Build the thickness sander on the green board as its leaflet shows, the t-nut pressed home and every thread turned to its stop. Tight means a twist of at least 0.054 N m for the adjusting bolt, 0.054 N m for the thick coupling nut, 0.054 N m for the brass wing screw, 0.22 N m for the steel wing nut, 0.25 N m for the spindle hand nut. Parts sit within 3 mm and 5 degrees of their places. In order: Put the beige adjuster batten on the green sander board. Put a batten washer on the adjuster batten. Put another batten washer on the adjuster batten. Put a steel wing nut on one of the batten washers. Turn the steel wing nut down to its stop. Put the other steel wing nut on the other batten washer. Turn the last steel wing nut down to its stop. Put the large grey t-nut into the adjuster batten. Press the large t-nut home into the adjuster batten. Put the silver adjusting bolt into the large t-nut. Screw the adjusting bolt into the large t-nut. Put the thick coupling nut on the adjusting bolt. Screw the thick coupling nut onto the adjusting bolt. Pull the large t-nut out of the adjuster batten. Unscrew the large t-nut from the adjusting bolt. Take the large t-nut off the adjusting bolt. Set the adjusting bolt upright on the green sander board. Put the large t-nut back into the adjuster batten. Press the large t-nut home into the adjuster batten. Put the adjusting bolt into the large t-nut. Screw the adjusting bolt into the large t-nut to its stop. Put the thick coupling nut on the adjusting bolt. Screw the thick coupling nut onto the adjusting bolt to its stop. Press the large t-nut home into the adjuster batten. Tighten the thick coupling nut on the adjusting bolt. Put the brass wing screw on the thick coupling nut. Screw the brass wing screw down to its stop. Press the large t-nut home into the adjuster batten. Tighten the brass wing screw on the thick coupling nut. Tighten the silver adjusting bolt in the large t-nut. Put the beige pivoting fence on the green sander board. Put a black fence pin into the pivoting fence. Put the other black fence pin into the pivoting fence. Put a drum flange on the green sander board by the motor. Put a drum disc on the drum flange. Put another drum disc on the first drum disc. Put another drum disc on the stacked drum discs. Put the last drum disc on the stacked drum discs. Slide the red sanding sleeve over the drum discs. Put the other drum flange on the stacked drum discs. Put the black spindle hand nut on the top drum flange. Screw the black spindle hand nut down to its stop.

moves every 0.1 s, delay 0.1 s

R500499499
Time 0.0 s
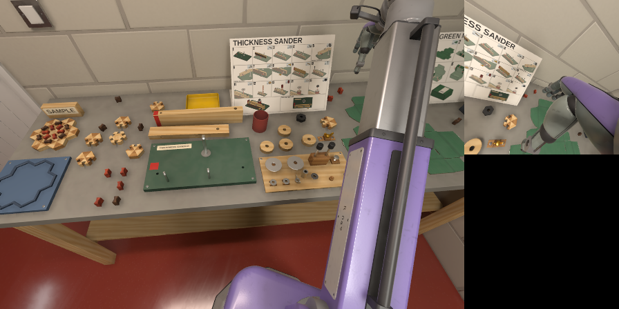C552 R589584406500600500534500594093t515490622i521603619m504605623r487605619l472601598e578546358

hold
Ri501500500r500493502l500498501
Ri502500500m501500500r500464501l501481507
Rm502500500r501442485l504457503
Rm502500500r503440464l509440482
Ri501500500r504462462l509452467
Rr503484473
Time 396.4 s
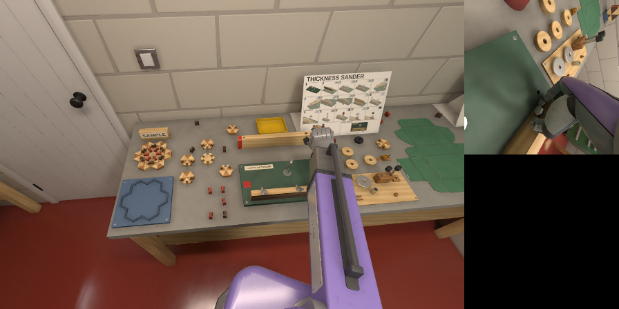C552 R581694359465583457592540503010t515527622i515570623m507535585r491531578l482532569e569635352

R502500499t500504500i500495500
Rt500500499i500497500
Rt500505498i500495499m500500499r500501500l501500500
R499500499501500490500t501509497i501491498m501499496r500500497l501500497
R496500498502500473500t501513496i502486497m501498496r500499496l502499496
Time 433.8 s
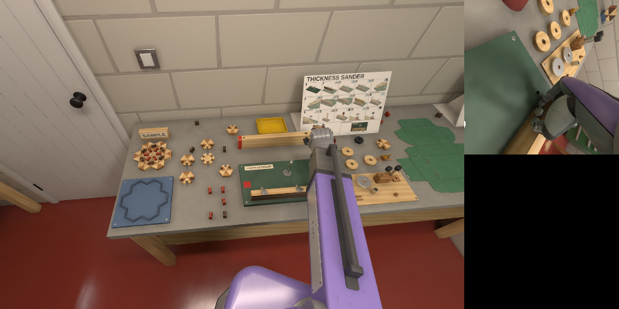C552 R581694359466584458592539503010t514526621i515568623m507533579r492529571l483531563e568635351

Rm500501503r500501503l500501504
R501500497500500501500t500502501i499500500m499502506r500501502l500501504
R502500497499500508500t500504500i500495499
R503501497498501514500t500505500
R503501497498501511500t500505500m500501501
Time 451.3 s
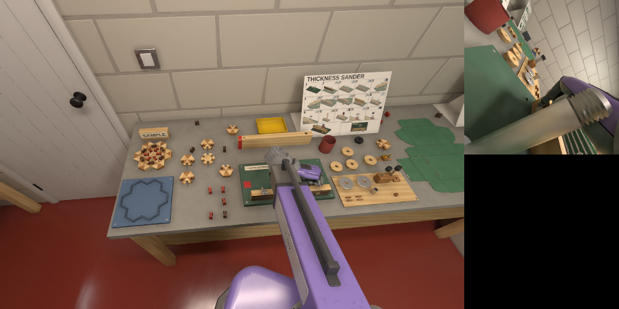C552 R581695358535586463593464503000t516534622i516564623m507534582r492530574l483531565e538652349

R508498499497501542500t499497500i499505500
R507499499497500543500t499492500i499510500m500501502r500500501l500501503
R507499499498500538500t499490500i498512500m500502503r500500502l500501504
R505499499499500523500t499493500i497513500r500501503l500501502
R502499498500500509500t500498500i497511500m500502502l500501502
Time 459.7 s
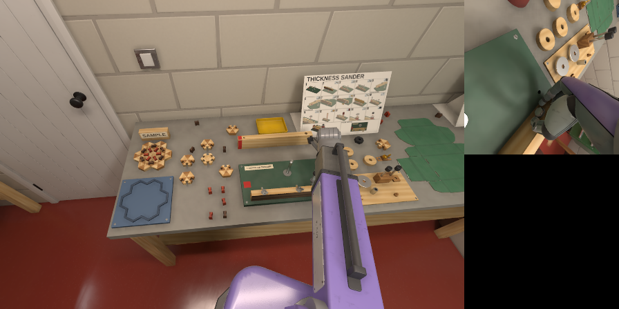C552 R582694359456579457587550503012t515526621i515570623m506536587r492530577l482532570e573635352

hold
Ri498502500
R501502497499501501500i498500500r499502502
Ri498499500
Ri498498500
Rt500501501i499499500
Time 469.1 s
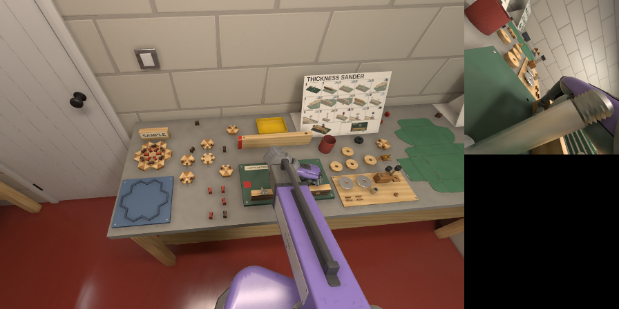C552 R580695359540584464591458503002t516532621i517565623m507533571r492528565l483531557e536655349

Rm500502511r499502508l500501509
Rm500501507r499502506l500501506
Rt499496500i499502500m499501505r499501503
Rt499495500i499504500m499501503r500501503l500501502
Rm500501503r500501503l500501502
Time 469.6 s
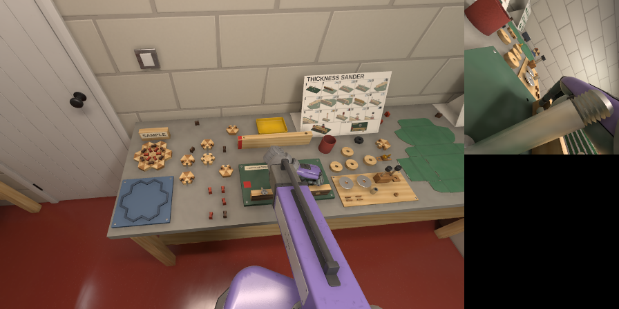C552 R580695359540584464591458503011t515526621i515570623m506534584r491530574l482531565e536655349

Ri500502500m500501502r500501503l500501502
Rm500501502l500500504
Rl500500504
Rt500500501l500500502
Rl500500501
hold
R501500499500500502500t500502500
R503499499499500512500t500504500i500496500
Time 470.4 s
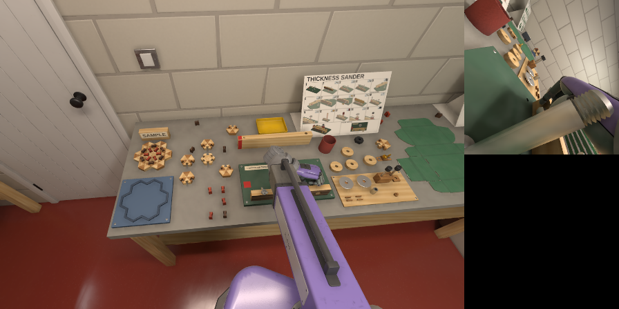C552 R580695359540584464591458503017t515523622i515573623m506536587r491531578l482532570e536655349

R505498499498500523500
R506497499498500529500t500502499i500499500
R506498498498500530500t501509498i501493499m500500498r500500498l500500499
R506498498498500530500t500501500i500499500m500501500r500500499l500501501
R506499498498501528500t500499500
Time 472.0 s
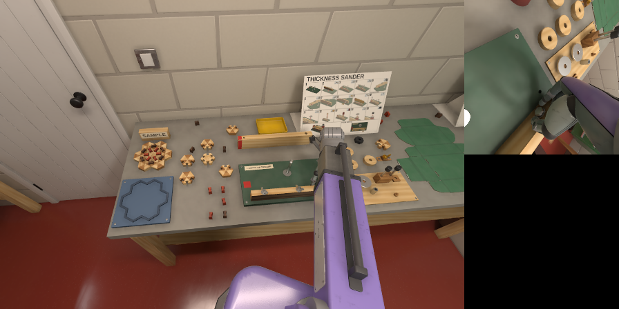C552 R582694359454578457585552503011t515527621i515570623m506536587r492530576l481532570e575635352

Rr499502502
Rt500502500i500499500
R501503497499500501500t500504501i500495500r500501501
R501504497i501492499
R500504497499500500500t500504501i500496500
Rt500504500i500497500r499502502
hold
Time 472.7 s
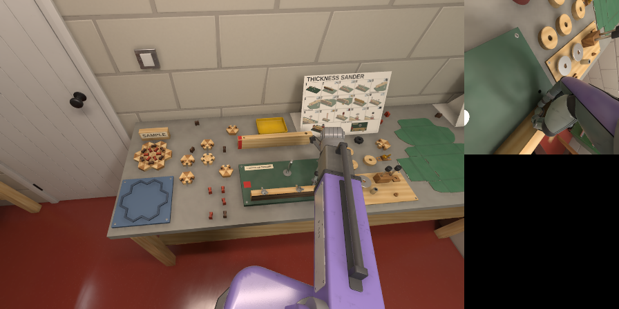C552 R582694359454578456585552503004t515531622i516564622m506536587r492529576l481532570e575635353

R499503497500501494500i500498500
R497502497501501483500t500504498i500497499l501500500
R495501497503500473500t501511496i501491498m500499497r500501498l502499498
R495500497503500469500t502517493i502485496m500498496r500499496l502499496
R495499497503500468500t502517493i502484496m500498496r500499496
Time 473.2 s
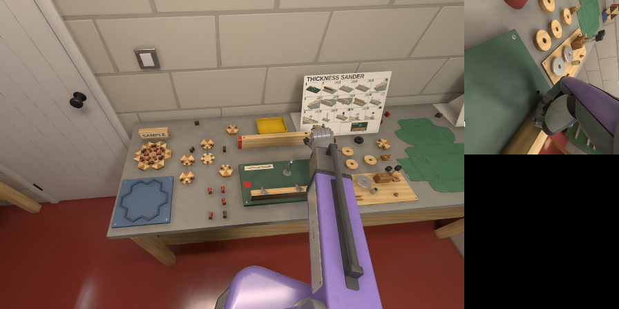C552 R581694359471586458594533503000t515534622i516562622m506536586r491531578l482532570e565636351

R495500497503500467500m500498496r500499496l502499496
R496500498502499473500m500498496r500499496l502499496
R498500498501500485500t501512496i501489497m500499496r500499496
Rt501508497i501493498m500499496r500499496l501499496
Rt500506498i500496499m501499496r500499496
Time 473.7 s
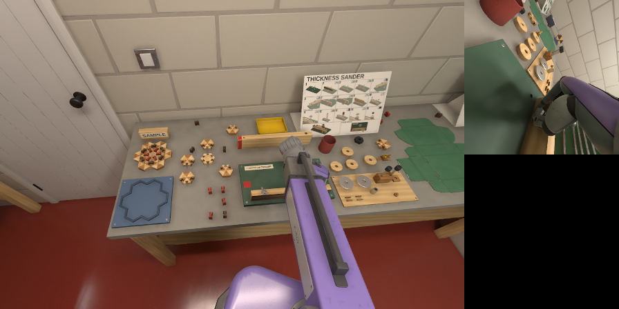C552 R581694359512591461599489504000t515534621i516561622m506533579r492529572l483530563e547644349

R500500498500500499500t500504499i500497499m501499496r500499496l500500498
Rt501509497i501492498m500500497r500500497l500501499
R501500498500500500500
R501500498500500502500t500503499i500497499m500500501r500500501l500500501
R501500499500500503500t500499500i500501500m500500502l500499501
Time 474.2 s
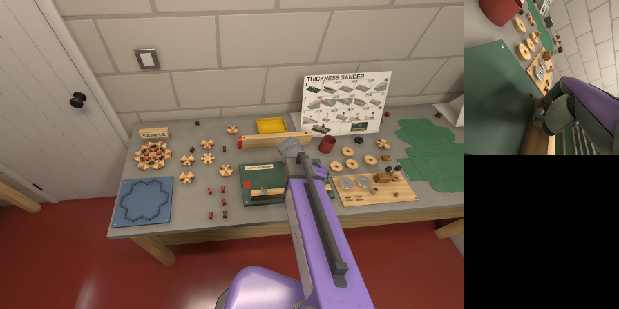C552 R581694359512591461599488504000t515534621i516562622m507532574r492529568l483530559e546644349

R501500500499500504500
R502500500499500504500t500498500i500501500l501500500
R501500500500500503500
Rt500497500i500503500
Rt500492500i499508501m500501503r500501502l500500503
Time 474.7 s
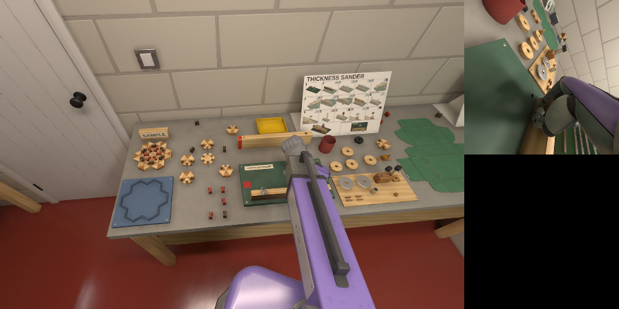C552 R581695359507592460600494504001t515532621i516564622m507533576r492528569l483530560e549643350

Rt500491501i499509501m500502507r499502505
R501499499l499502506
Rm499502506r499502504l500501505
Ri500503500r500501503l500501504
R501499499i500503500m500501503r500501503l500500504
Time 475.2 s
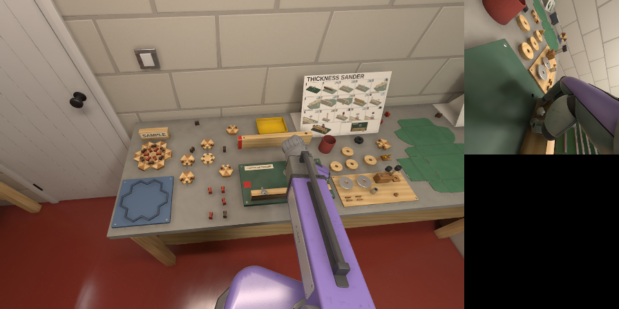C552 R581695359507592461600495504015t515523622i515572623m507535583r491531575l483531565e549643350

Ri500503500m500501502
R501499499r500500501l500501502
hold
Rl500501501
Ri499501500l500501502
R502499499499501506500t500504500i499497500
R504499499498501517500i499495500
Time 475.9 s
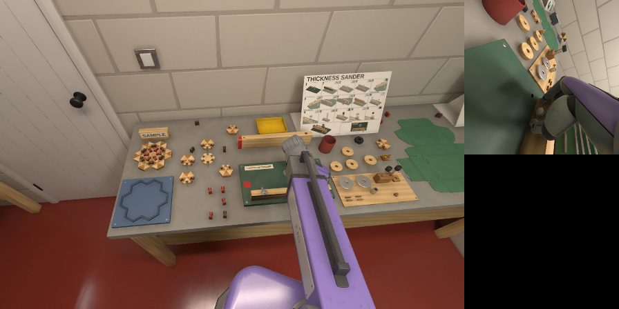C552 R581695359507592461600494504018t515523622i515575623m506536587r491531578l482532570e549643350

R505500499498500526500i500496500
R506500498498500529500t501509498i501490499m500500498r500499498l500500499
R506500497498501530500t500500499i500497500m500501500r500500499l500500501
R505501497497501530500t500498500m500500501
R504500498498500524500m500500501
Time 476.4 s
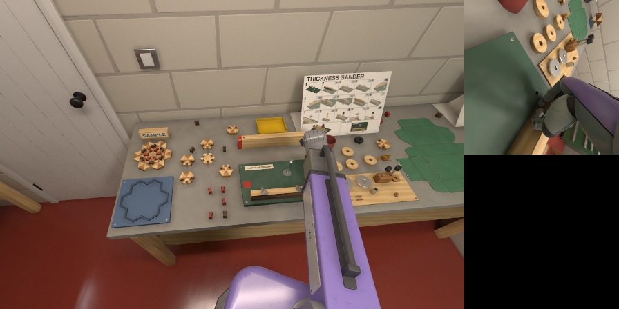C552 R582695359471586458594533503006t515530621i516567623m506536586r491531578l482532570e566636351

R503500498499500513500
Ri498501500
hold
hold
R498502497501500485500r499502502
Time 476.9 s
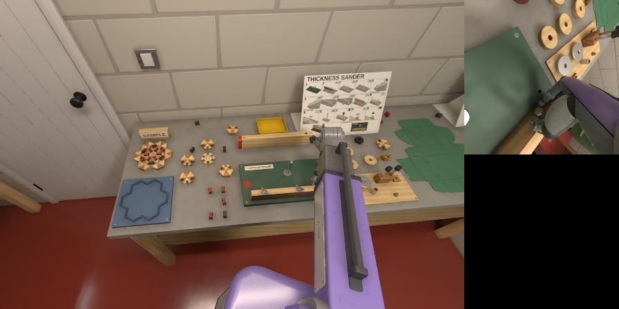C552 R582694359454577456585552502011t515526622i516569623m506536587r492530576l481532570e576635353

R496501497503500469500
R493500496504500460500i498502499r499502502
R494499496504500461500
R496499497503499474500i497503500r500500499
Rr500499499
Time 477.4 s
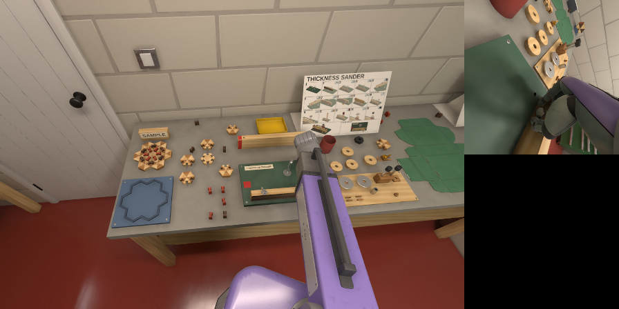C552 R581695359494592460600508503010t515526622i516567622m506536587r491532579l481532571e554640349

hold
Ri498504500
hold
Rt500504500i500498500
Rt500505500i500498500
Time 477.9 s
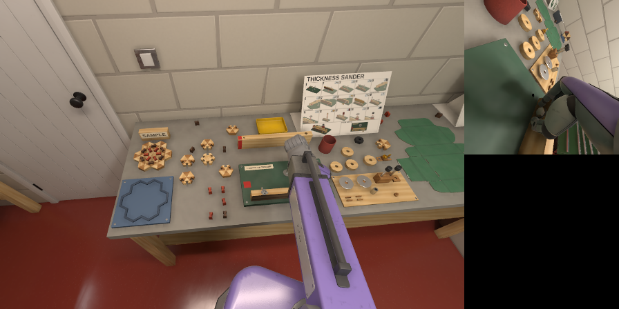C552 R581695359503592461600498505010t515526622i515567623m506536587r491531579l481532571e550642349

Rt500505500
Rt500505500i500496499
Rt500503499l501501500
Rt501508497i501490498m500499497r500499497l501500498
Rt501514494i502485496m500498496r500499496l502499496
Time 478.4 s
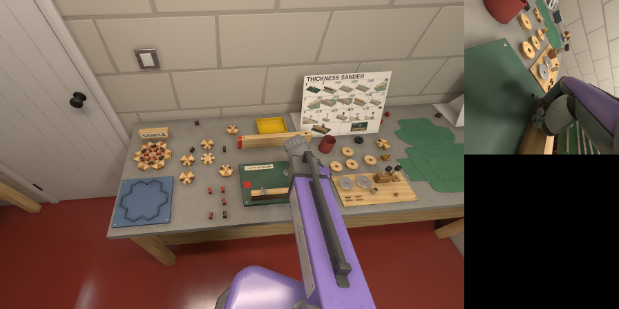C552 R581695359503592461600498504003t515532622i516564622m506536587r491531579l482532571e550642349

Rt501516494i502484496m500498496r500499496
Rm500498496r500499496l502500496
R500499498500501499500m500498496r500499496l502500496
Rm500499496r500499496l501499496
Rt501511496i502488497m500499496r500499496l501499496
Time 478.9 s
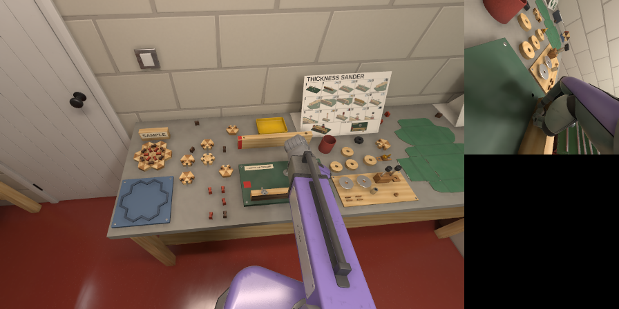C552 R581695359504592461600498504000t515534621i516561622m506533581r491530574l483531565e550642349

R499499498500500493500t500503499i500497499m501499496r500499496l501499496
R497500498501500481500t500499500i500501500m501499496r500499496l501500498
R495501498503500470500t499497501i499504501m500501498r500500497l500501501
R495502497503500466500t500501500i500499500m500501503r500501500l500501504
R496501498503500472500t501507498i501494499
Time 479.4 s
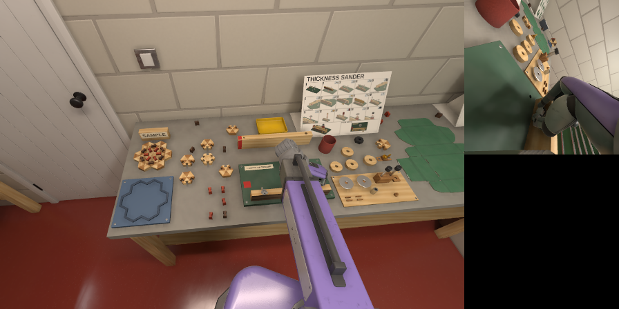C552 R581695359524590463597476503000t515532621i516562622m507532575r492529569l484530560e542648349

R498500498502500485500t501513495i501487496m500500501r500501498l500501502
Rt501515494i502484495m500500497r500499496l500500498
Rt500509497i501490498m500499496l501500497
Rt501513496i502487497m500499496r500499496l501500497
Rt501510497i502489498
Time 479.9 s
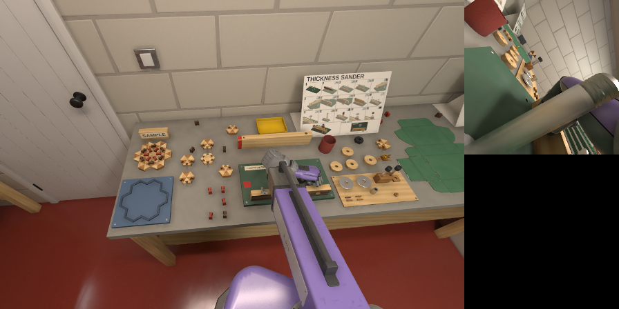C552 R581695358546582465588452503000t516534621i516561622m507533575r492529568l483531560e535657348

R500499499499500502500t500503499i500497499m500500501r500501500l500500501
R500499500499500504500t500500499i500501500m500501503r500501502
R501499501500500505500t500499500l500500502
R501499500500500505500i500501500r500500501
Rt500499500
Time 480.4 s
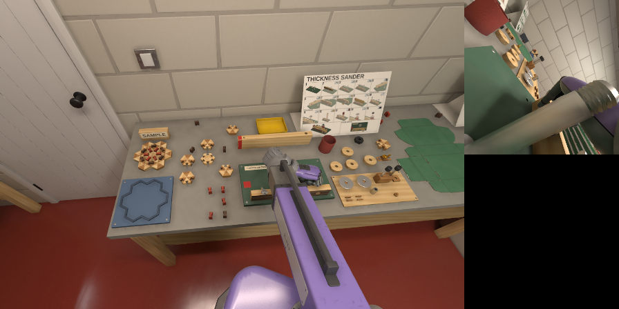C552 R581695359542583464590456503000t516533621i516563622m507533576r492530568l483531560e536656349

Rt500497500i500503500
Rt499491500i499509500m500501503r500500503l500500502
Rt499491500i499511500m499502507r500500504l500501506
Rt499493501i499508500m499502508r499501507l500501507
Ri499505500r499501503l500501504
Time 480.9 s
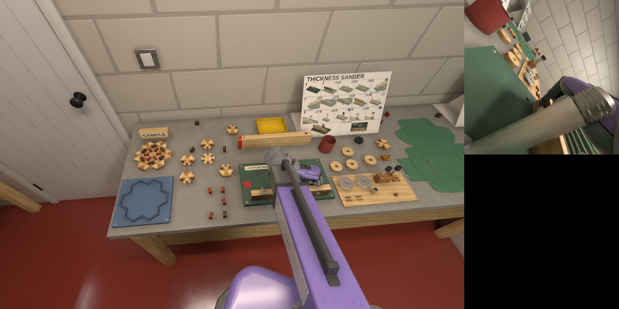C552 R581695359540584464591458503012t515525621i516571623m507534579r492529571l483531562e536655349

Rt500501500m500502504r499502504l500501506
R502498499499500507500t500504500i499498500m500501503r500501503
R504498499498500519500i500495500
R506498499498500527500t501505499i501494499m500499500r500500499l500501501
R506498498498500530500t501512497i501487498m500499496r500499496l500500498
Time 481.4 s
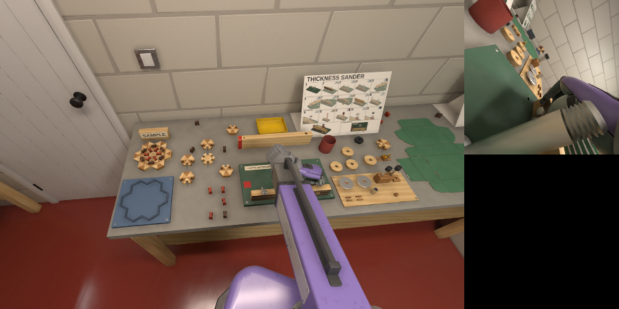C552 R581695359531588463595469504013t515526622i515572623m506536587r491531579l482532570e540651349

R506498498498501530500t502518494i502483496m500498496l501499496
R506499498497501530500i502485497m500498496r500499496
R504499499498500523500m500498496r500499496l502500496
R503499499499500512500m500498496r500499496l502500496
Rt499502500i499500500m500499496r500499496l501500496
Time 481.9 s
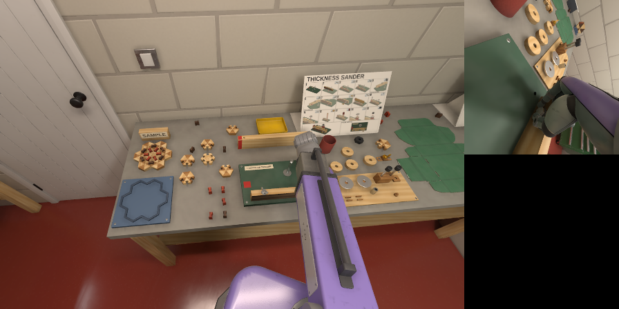C552 R581695359486590459599517503000t516534620i517562622m506534582r491530574l483531565e558639350

Rt499494502i498508501m501499496r500499496l500499496
Rm500501498r500500497l500500501
R501499498m500501502r500501501l500500504
Rt500496501m499503509r500502507l499502509
Rt500496500i499506500r500502507
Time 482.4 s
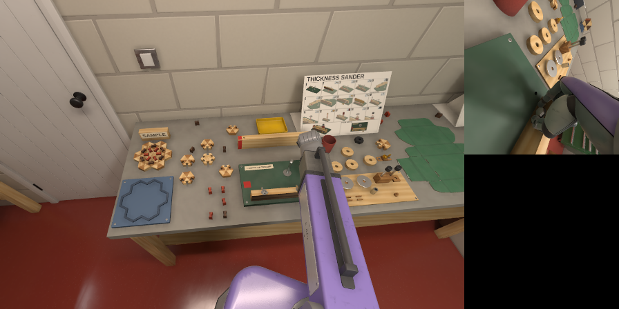C552 R581695359483590459598520503005t515529622i516565622m507533578r492530571l483531562e559638350

Rt500495500i499510501m500503506r500501503
Ri498511501r500500501
Ri498511500l500500502
hold
Ri498507500
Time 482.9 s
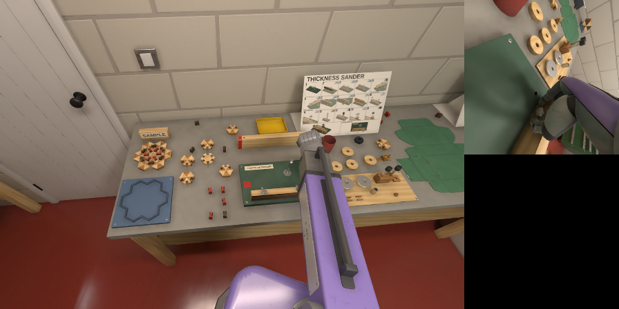C552 R581695359483590459598520504016t515523622i516572623m506537587r492531578l482532570e559638350

Ri497507499
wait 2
Ri497506499
R501499497
R501495498
R501492499
R501493499
Ri498502500
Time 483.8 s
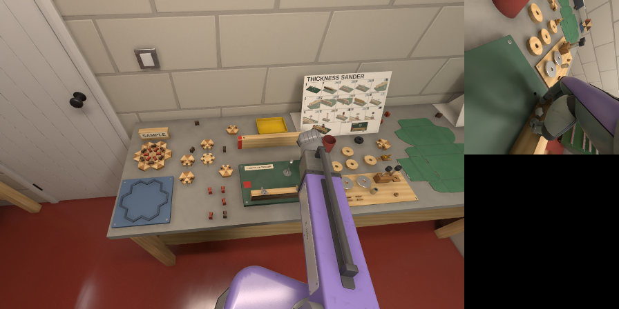C552 R581693359483590459598520504018t515523622i515576623m506537587r492531578l482532570e559637350

Ri498500500
Ri499499500
hold
R500492500i499498500
R500482502i499497500
R500474503i500497500
R500473501i501498500
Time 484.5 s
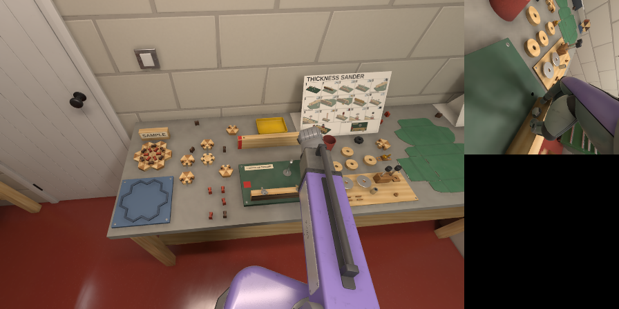C552 R581690360483590459598520503017t515523622i514575623m506537587r492531578l482532570e559634351

R500474500
R501475499
R501482499
R501491499
hold
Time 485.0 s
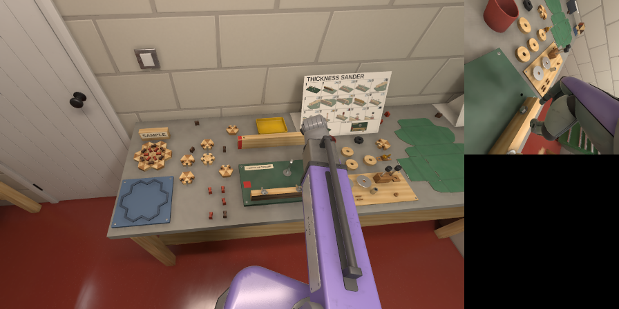C552 R581678360483590459598520503017t515523622i515573623m506537587r492531578l482532570e559624352

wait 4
R500500499
hold
hold
hold
B500498500
B500492500
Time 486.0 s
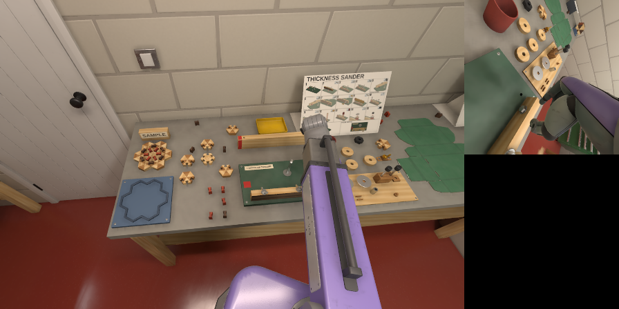C552 R581677360483590459598520503017t515523622i515573623m506537587r492531578l482532570e559624352

B500483500
R502499499 B499475500
B499467500
B499460500
B499452500
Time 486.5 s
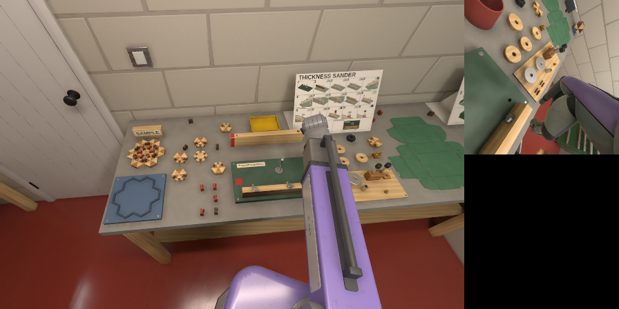C552 R581677360483590459598520503017t515523622i515573623m506537587r492531578l482532570e558624352

B498446500
B498440500
B498436500
B499432500
B498428500
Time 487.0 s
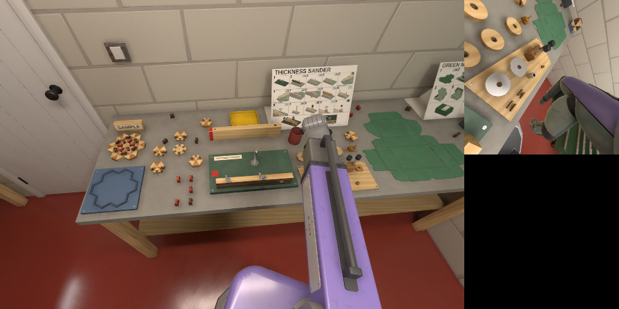C552 R581677360483590459598520503017t515523622i515573623m506537587r492531578l482532570e556624353

B498426500
B498425501
B498424501
B498426500
B498428500
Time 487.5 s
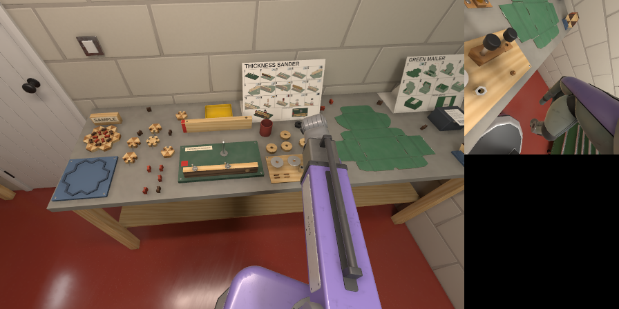C552 R581677361483590459598520503017t515523622i515573623m506537587r492531578l482532570e555624353

B498430500
B498433500
B499439500
B499443500
B499450500
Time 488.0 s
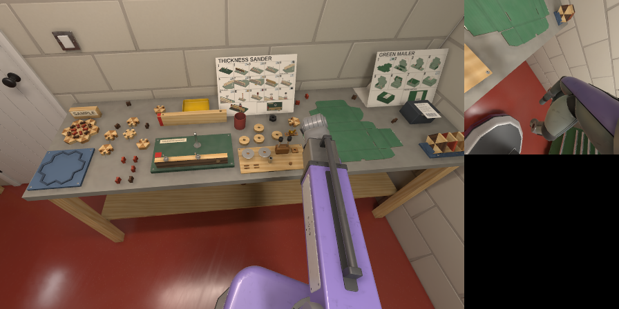C552 R581677361483590459598520503017t515523622i515573623m506537587r492531578l482532570e556624353

B498457500
B499465500
B499472500
B500480500
B500488500
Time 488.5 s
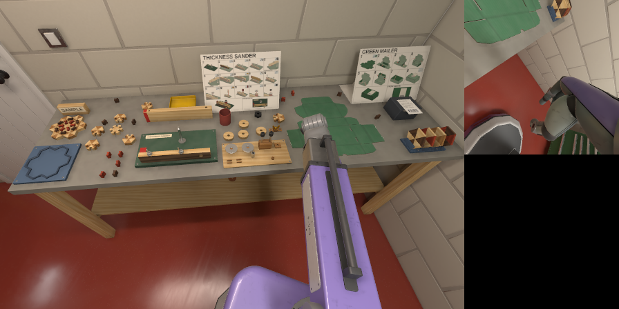C552 R581677361483590459598520503017t515523622i515573623m506537587r492531578l482532570e558624352

hold
hold
hold
hold
hold
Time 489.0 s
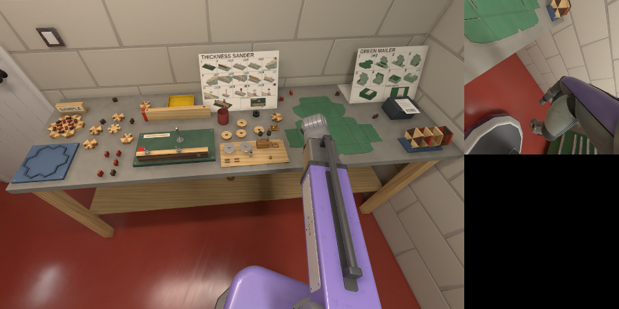C552 R581677361483590459598520503017t515523622i515573623m506537587r492531578l482532570e559624352

R489502505497491496500t500501500i500499500
R475504511494483493500t500503499i500498500m500499500
R461505520493479491500t501509498i501492499m500498497r500499497l501500498
R454505527494481492500t500500501i500499500m500499500r500500499l500500501
R451506531495483493500t500503500i500497500l501500500
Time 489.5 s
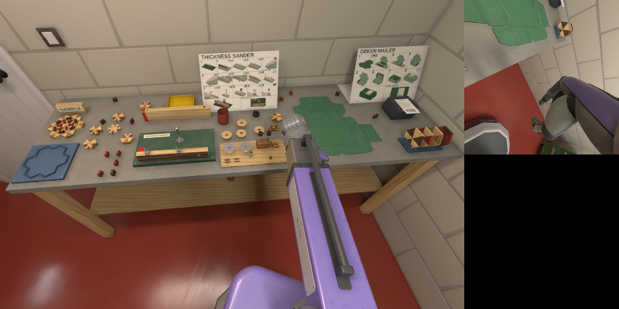C552 R571679366502587451597511523008t516528621i516568622m507536585r492531577l482532569e547627355

R451506532495485494500t499496501i499503501m500501502r500500501l500500502
R452505531496486495500
R452505531496487495500
R452505532496488495500i500501500
R452505532496488495500t500499500
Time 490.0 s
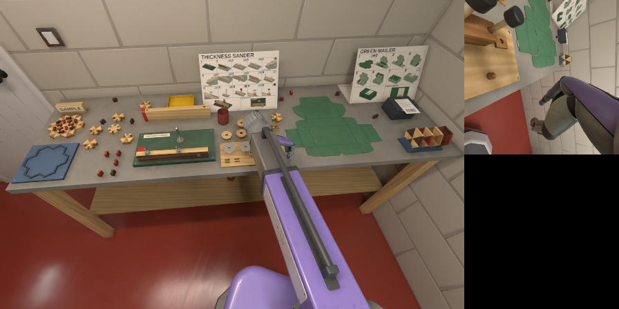C552 R547682382525581446588504547014t515525622i515571623m507536587r492531579l482532571e519634368

R453505532496488496500
R453505532496487495500
R453507532497487495500
R455509531497488495500
R463514524497490497500
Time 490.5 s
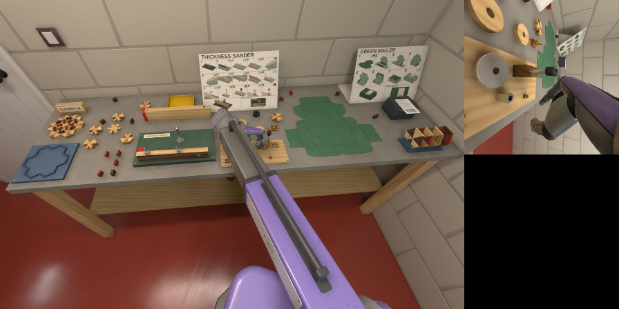C552 R523685399544574448576500564014t515524622i515571623m507536587r492531579l482532571e493640381

R474517517498493498500
R487511508
hold
hold
hold
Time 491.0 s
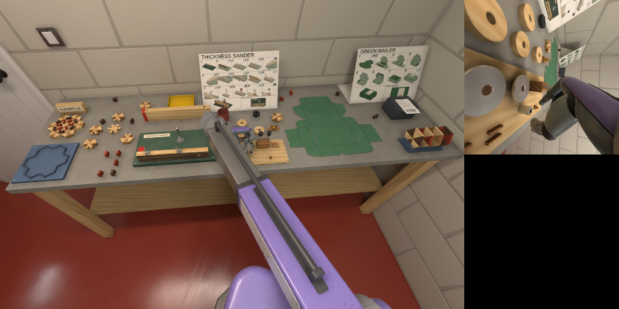C552 R514690406550571450571500570014t515524622i515571623m507536587r492531579l482532571e481647386

hold
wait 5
R503504498
R504510497500501500500
R505514496500502500500
R505514496
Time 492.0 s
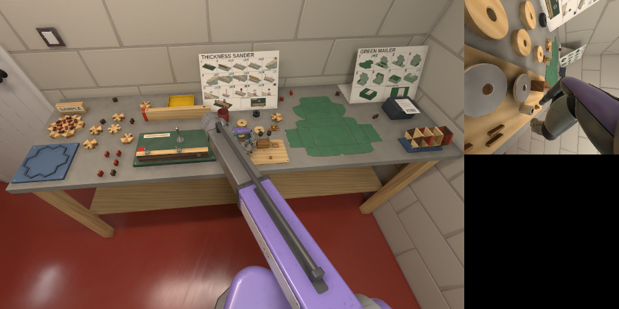C552 R515692405549571450571500570014t515524622i515571623m507536587r492531579l482532571e482649386

R505513496500501500500
R504510496
R502505497
hold
hold
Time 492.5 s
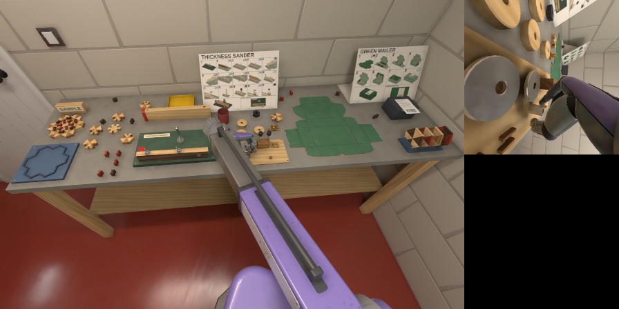C552 R517698404549571449573500569014t515524622i515571623m507536587r492531579l482532571e483654386

hold
Rt500504500i500493499
Rt500505500i501492499
Rt500505500
Rt500504500i500499500
Rt500504500
